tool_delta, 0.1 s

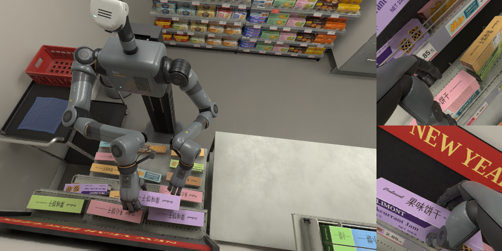R -168 742 65, 18 96 -20, -10 -18 -98, 47, tips 17 16 123, 27 80 125, 6 79 125, -15 79 122. L -50 917 154, -7 100 -2, 39 5 92, 78, tips 17 1 124, 28 -93 125, 6 -94 124, -17 -94 121. Base. Camera 1254, 1 89 45, 100 -1 0

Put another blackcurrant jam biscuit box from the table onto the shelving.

R553525516498506500485t502516497i500490499m500496499r499499500 L551478529504493496499t500500500i500500500m500500500r500500500 B500500500
